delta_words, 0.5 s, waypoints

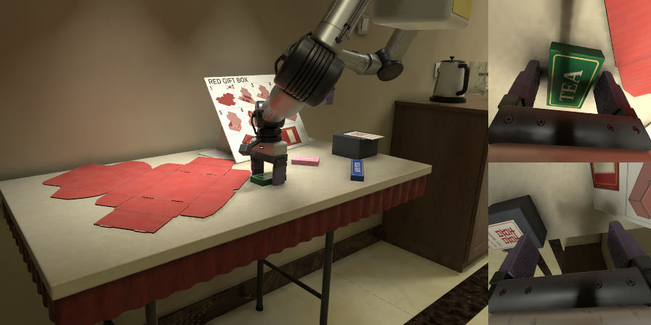R 266 155 1430, 0 100 0, -63 0 78, 94. L 69 324 1031, 0 100 0, -63 0 78, 74. Base. Camera 338, 0 27 96, 100 -1 0

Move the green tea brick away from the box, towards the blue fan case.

L right 0 close 8 B500500500
